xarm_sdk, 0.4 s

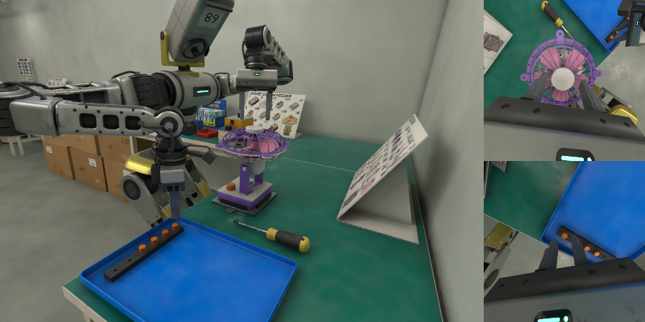R 247 -362 69, 0 0 -100, 60 -80 0, 26. L 353 -124 270, 10 -24 -97, -93 -37 0, 61. Base. Camera 579 -787 375, -35 88 -33, 93 38 3
right.set_servo_cartesian([246.8, -361.7, 69.0, -179.9, -0.2, 36.8])
right.set_gripper_position(201)
left.set_servo_cartesian([352.7, -124.0, 269.5, -180.0, -15.1, -68.5])
left.set_gripper_position(469)
base.move(0.0, 0.0, 0.0)

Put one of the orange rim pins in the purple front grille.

right.set_servo_cartesian([245.5, -362.2, 69.0, -179.9, -0.2, 36.8])
left.set_servo_cartesian([352.2, -125.6, 269.4, -180.0, -15.0, -68.5])
base.move(0.0, 0.0, -7.8)
